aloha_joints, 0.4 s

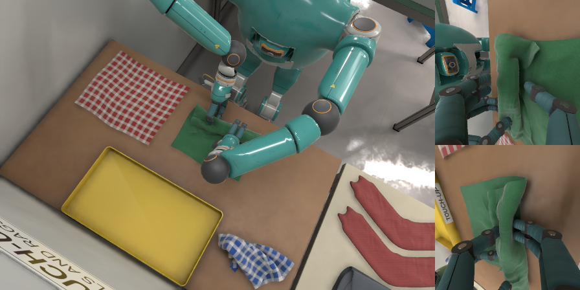R joints 151 53 -110 130 73 -64 -67, 479 -47 832, 49 5 -87, -87 1 -49, 17, tips 0 -18 145, 12 17 146, -12 17 146. L joints 128 31 -98 47 -37 113 45, 499 45 844, -72 -4 -69, 70 -1 -72, 56, tips 0 37 146, 12 -36 147, -12 -36 146. Torso joints 311. Base. Camera 824 98 1669, -31 -10 -95, -49 87 7
[2.228, 0.546, -1.712, 0.814, -0.644, 1.977, 0.785, 0.44, 0.000, 0.037, 0.146, 0.012, -0.036, 0.147, -0.012, -0.036, 0.146, 2.631, 0.929, -1.918, 2.270, 1.268, -1.124, -1.166, 0.14, 0.000, -0.018, 0.145, 0.012, 0.017, 0.146, -0.012, 0.017, 0.146, 0.311, 0.000, 0.000, 0.000]

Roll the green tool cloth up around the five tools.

[2.279, 0.642, -1.712, 1.022, -0.700, 1.823, 0.843, 0.44, 0.000, 0.037, 0.146, 0.012, -0.035, 0.146, -0.012, -0.036, 0.146, 2.631, 0.929, -1.918, 2.271, 1.267, -1.124, -1.166, 0.13, 0.000, -0.018, 0.145, 0.012, 0.016, 0.146, -0.012, 0.016, 0.146, 0.311, 0.000, 0.000, 0.000]
